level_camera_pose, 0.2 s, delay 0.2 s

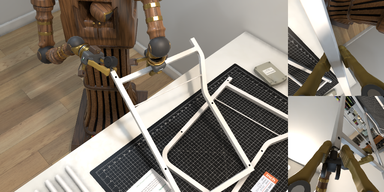R -117 874 869, 71 -1 -71, 63 47 62, 21. L 41 903 906, -9 91 40, -48 -39 78, 10. Camera 1878, 1 76 65, 100 -1 0
R471719467571499429563547562021 L510726476491591540452461578010

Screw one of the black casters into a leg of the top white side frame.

R469718466582518445517583553011 L510725476491591540451461578000
